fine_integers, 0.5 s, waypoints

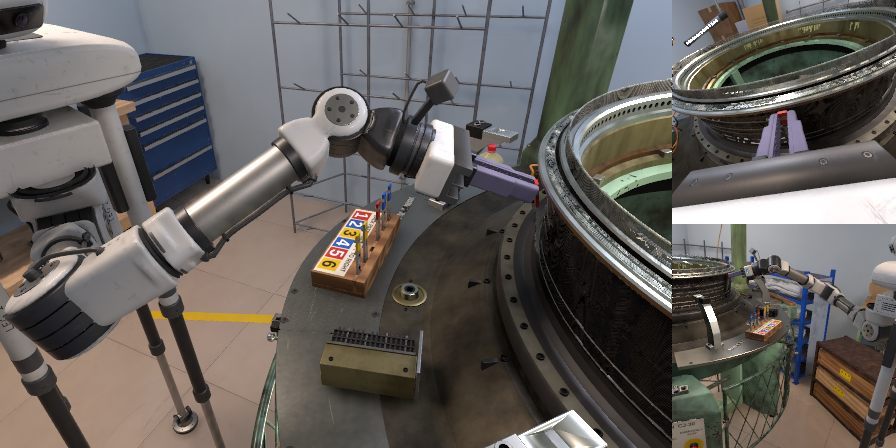R 879 330 1332, 81 51 -31, 53 -85 -1, 11. Base. Camera 1046 -135 1575, -60 59 -53, 72 70 -4
87898,33043,133152,-22154,-6264,-16115,1137,0,0,0

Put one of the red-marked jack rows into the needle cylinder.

88621,33461,132671,-22203,-6215,-16327,10,-11,22,1
